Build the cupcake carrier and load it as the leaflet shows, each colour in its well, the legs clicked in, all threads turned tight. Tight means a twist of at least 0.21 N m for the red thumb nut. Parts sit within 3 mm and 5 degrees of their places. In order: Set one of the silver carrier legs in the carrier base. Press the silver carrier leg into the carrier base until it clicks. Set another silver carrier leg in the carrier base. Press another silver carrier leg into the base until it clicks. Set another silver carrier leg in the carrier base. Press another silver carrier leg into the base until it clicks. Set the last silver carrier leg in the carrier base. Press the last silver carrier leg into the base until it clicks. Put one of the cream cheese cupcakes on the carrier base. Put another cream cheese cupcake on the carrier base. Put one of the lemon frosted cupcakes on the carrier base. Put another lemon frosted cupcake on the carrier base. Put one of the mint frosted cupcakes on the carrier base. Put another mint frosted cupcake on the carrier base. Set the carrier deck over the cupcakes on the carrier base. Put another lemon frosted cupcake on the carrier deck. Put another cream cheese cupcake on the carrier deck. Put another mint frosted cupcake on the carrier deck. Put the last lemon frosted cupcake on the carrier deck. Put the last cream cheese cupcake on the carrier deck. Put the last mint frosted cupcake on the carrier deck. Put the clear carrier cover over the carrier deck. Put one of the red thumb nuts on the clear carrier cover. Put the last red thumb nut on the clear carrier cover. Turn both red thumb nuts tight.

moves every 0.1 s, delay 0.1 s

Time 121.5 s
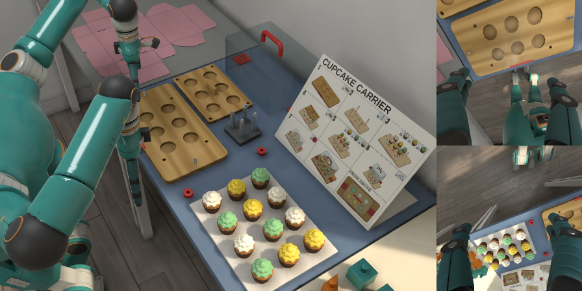C547 R452703412499600500482500598126t500425646i512574647m488574647e427662345 L439714512501600500518500402126t500575645i512426647m488426647e398670572

hold
B502499505
B508496518
B515493535
B522491549
B527489560
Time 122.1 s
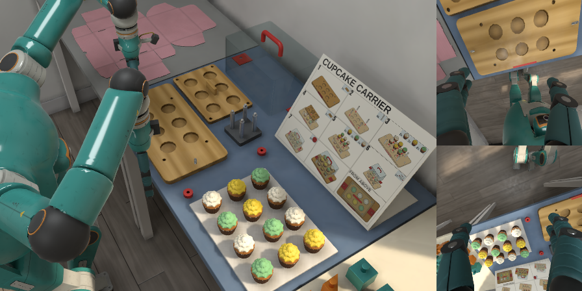C547 R461703420500600500473500596126t500425646i512574647m488574647e443662351 L439714518501600500527500404126t500575645i512426647m488426647e392670575

B530488566
B529488566
B527489560
B522490550
B516493537
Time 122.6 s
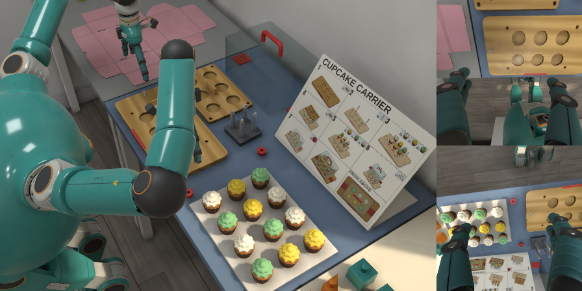C547 R482703444499600499451500587126t500425646i512574647m488574647e479662373 L437714535501600500548500412126t500575645i512426647m488426647e378670579

B508496520
hold
hold
hold
hold
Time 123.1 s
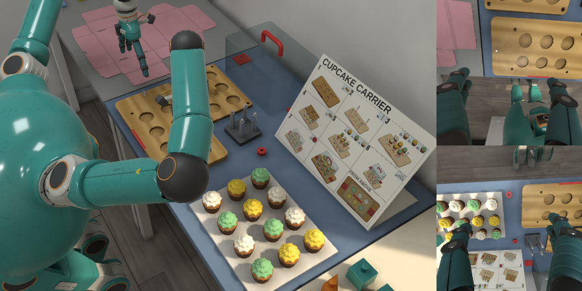C547 R483703448500600500448500586126t500425646i512574647m488574647e484662377 L436714537501600500551500414126t500575645i512426647m488426647e375670579

hold
hold
hold
R506508513500503500500t500504500i500496500m500496500 L502501516500490500500t500496500i500504500m500504500
R512516528500507500500t500512500i500488500m500488500 L505501533500479500500t500488500i500512500m500512500
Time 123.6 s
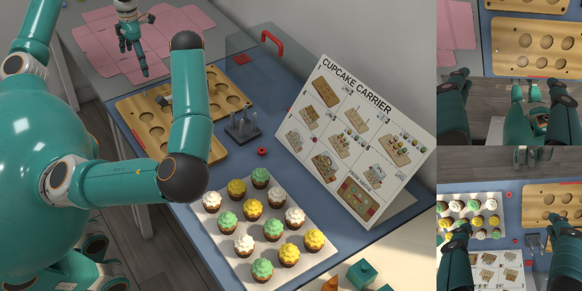C547 R484704450500600500450500587126t500426646i512573647m488573647e484662379 L436714539501600501556500417126t500574646i512427647m488427647e375670580

R517522539500509500500 L506502544500472500500t500488500i500512500m500512500
R519523543500510500500t500510499i500490499m500490499 L507502548500469500500t500490500i500511500m500511500
R519525543500511500500t500507499i500489499m500489499e510500540 L507502549500468500500t500493500i500511500m500511500
R519525543501511500500t500506500i500489500m500489500e508501540 L507502549501468500500t500495500i500511500m500511500
R519525544501511500500t500506500i500488500m500488500e507504541 L507502549501467500500t500495500i500511500m500511500
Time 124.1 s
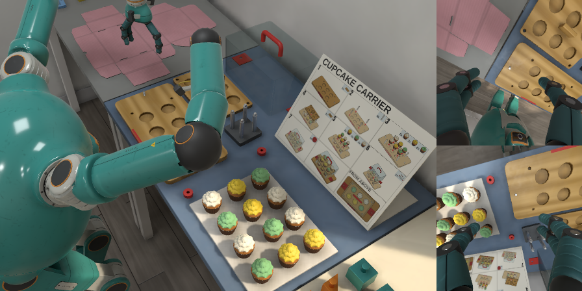C547 R495716472499600499467501595095t500442645i512554646m488554646e491662399 L440715565500600500592500461095t500558646i512446647m488446647e369674582

R519525544501511500500t500506500i500487500m500487500 L507502549500468500500t500494500i500511500m500511500
R519525544501511499500t500508500i500488500m500488500 L507502550500468500500t500492500i500511500m500511500
R519525544501511499500t500508500i500488500m500488500 L507502549501468500500t500491500i500511500m500511500
R519526544501511500500t500509500i500488500m500488500 L507502549501468500500t500491500i500512500m500512500e510498498
R519526542501511500500t500509500i500488500m500488500 L507502548501469500500t500491500i500512500m500512500e515499498
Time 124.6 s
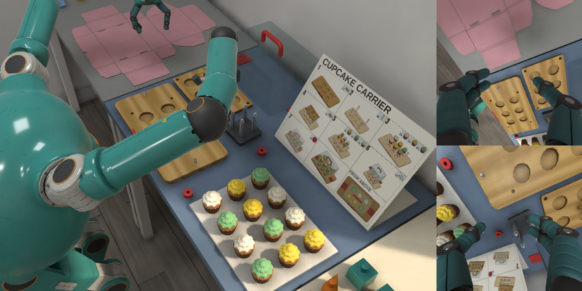C547 R505730496499600500488500599066t500453646i512536647m488536647e493669424 L444716592500600499598500522067t500547646i512463647m488463647e372675582

R515524534500509499500t500509500i500488500m500488500 L507500541501473500500t500491500i500511500m500511500e516501498
R511520525500506499500t500511500i500490500m500490500 L505501532501479500500t500491500i500506500m500506500
R506511513501503499500t500512500i500495500m500495500 L503500517501488500500t500489500i500504500m500504500
R502504503t500512500i500497500m500497500 L501500505t500488500
Rt500511500 Lt500494499i500506499m500506499
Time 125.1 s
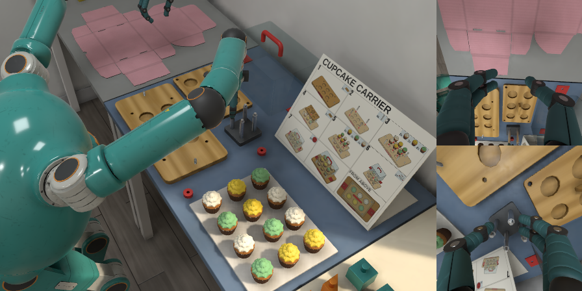C547 R511738507500600500497500600037t500469646i512523647m488523647e492675436 L446716606500600499586501552042t500532646i512473647m488473647e378676581

Rt500505499i500494499m500494499 Lt500497500i500501500m500501500
Rt500503500i500499500m500499500 Lt500498500
Rt500506499i500496499m500496499 Lt500498500i500498500m500498500
R502503500t500502500i500502500m500502500
R503508500
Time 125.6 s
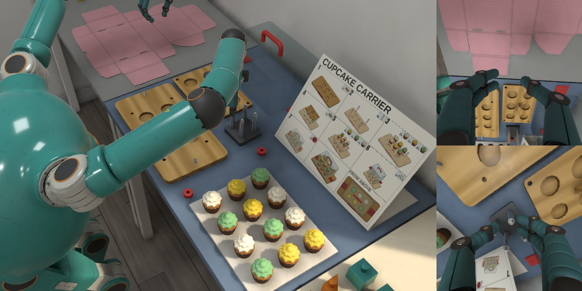C547 R511739507501600500497500600025t500478645i512520646m488520646e492675436 L446716606500600500586500551037t500528646i512474647m488474647e378675581

R503519500500500501500
R501528500e503510501
R500531500
R499527500
R499516500
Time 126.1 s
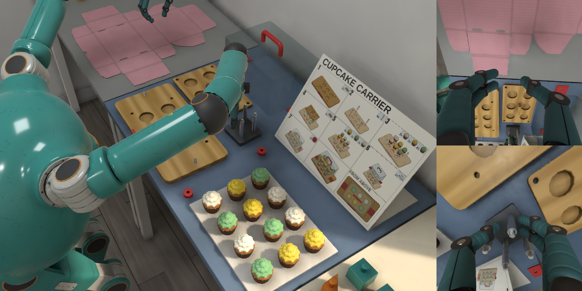C547 R512752507500600500497500600028t500477645i512522646m488522646e494681437 L446716606500600500586500551037t500528646i512474647m488474647e378676581

R500505500
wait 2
Rt500504500i500496500m500496500 L500501500
hold
Rt500504500
Rt500504500i500496500m500496500
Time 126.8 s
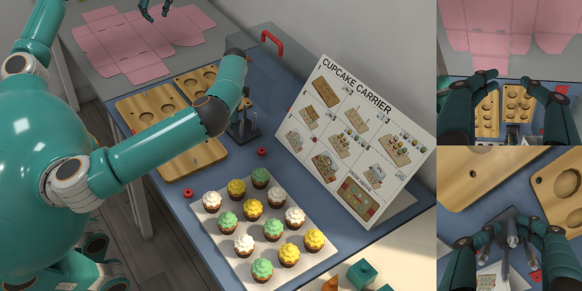C547 R512753507500600500497500600022t500480645i512519646m488519646e494682437 L446716606500600500586500551037t500528646i512474647m488474647e378676581

Rt500504500i500496500m500496500
Rt500504500i500496500m500496500
Rt500504500i500496500m500496500
Rt500504500i500496500m500496500
Rt500504500i500496500m500496500
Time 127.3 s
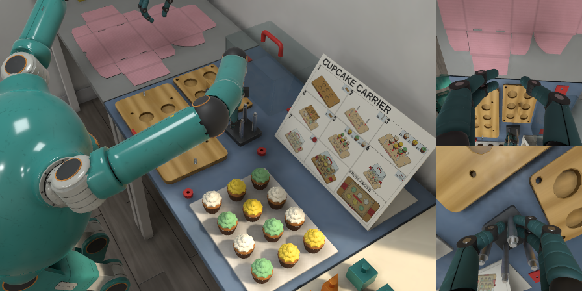C547 R512753507500600500497500600011t500486645i512514646m488514646e494682437 L446716606500600500586500551037t500528646i512474647m488474647e378676581

Rt500504500i500496500m500496500
Rt500502500i500496500m500496500
Rt500501500i500499500m500501500
Rt500503499i500498499m500498499
Rt500507497i500495498m500496498
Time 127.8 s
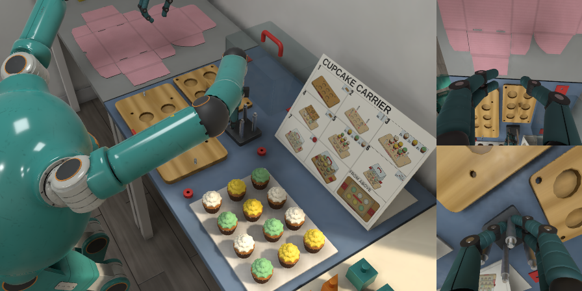C547 R512753507500600500497500600006t500488646i512511647m488511647e494682437 L446716606500600500586500551037t500528646i512474647m488474647e378676581

Rt500508496i500494497m500494497
hold
R500491500t500507497i500493497m500494498
R500475500
R489468502i500494498
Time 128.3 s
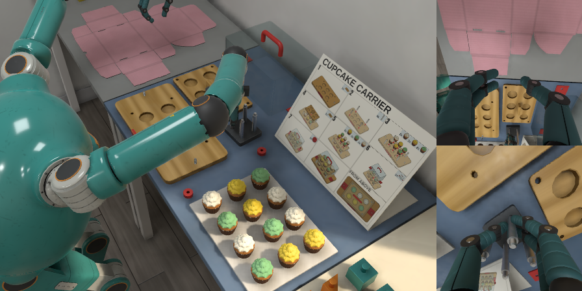C547 R512748507500600500497500600003t500490645i512511646m488510646e494680436 L446716606500600500586500551037t500528646i512474647m488474647e378676581

R471474506e492481501
R457485509e490481505
R449495511e490485508
R447502511e491491511
R446504510e490492513
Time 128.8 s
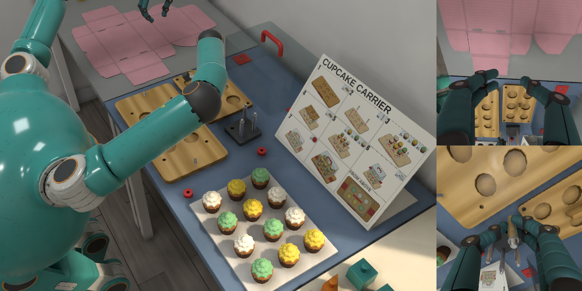C547 R489742512500600500497500600003t500490645i512511646m488509646e489672439 L446716606500600500586500551037t500528646i512474647m488474647e378676581

R446504510e488492515
R446502511e485491518
R446503511
R446503511
R446504510
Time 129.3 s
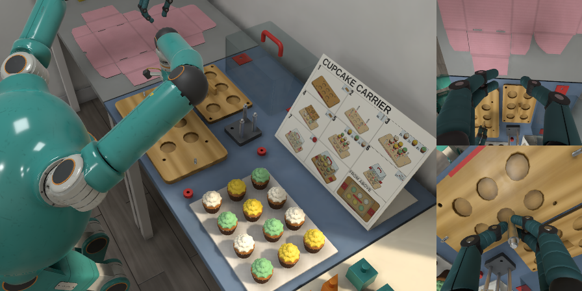C547 R460744518500600500498500600003t500490645i512511646m488509646e481668450 L446716606500600500586500551037t500528646i512474647m488474647e378676581

R447503510e477494524
R447503510e474494524
R446504510e473498525
R453509509e476502523
R467514507500500501500e482504518
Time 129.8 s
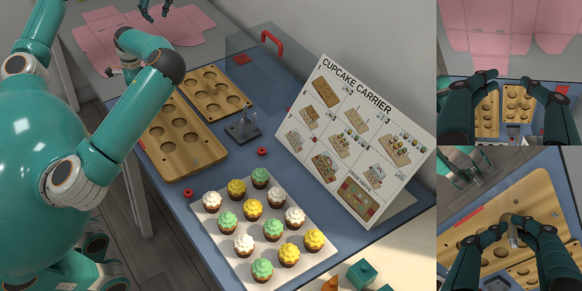C547 R434746524501600500498500600003t500490645i512511646m488509646e470666461 L446716606500600500586500551037t500528646i512474647m488474647e378676581

R482514503
R493508501
hold
hold
hold
R503501502501500500500
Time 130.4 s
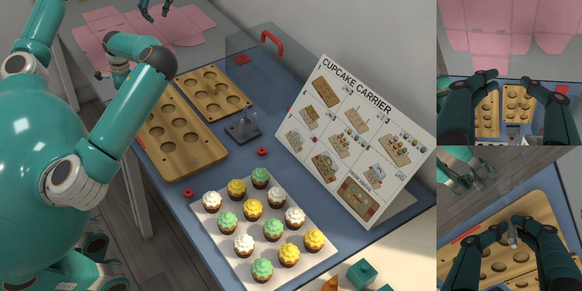C547 R427750525500600500498500600003t500490645i512511646m488509646e464667466 L446716606500600500586500551037t500528646i512474647m488474647e378676581

R506502503502500500500
R507502503502500499500
R506502503502500499500
R504504502
R501506501
